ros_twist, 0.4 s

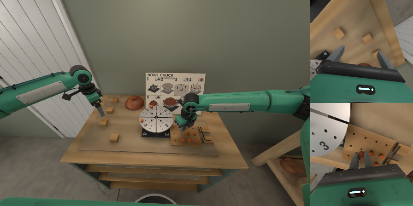R 498 -147 84, 1 1 -100, 48 -88 0, 17. L 546 341 186, -1 0 -100, 70 71 0, 104. Base. Camera 140 3 603, 75 3 -66, 3 -100 0

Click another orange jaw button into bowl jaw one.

right_twist: {linear: {x: 0.054, y: 0.128, z: 0.155}, angular: {x: 0.00, y: 0.00, z: 0.00}}
right_gripper: {position: 0.000}
left_twist: {linear: {x: 0.000, y: 0.000, z: 0.000}, angular: {x: 0.00, y: 0.00, z: 0.00}}
left_gripper: {position: 0.104}
cmd_vel: {linear: {x: 0.000, y: 0.000}, angular: {z: 0.000}}
